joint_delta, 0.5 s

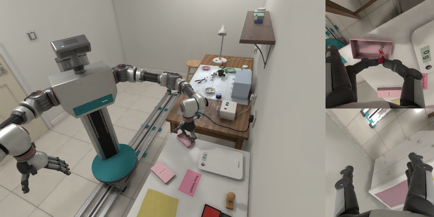R joints 90 47 -64 81 -94 115 123, 577 -324 286, 0 0 -100, 0 100 0, 126, tips 0 -75 145, 23 74 147, 0 74 147, -23 74 147. L joints 80 44 -73 65 -101 96 19, 653 358 120, 0 0 -100, 100 0 0, 6, tips 0 15 129, 23 -96 135, 0 -9 130, -23 -94 137. Torso joints 605. Base. Camera 1180 -131 892, -67 42 -61, 58 81 -7

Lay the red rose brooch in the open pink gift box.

L459529496565497467536494t500498500i500500500m500503498r500497498 B500500500
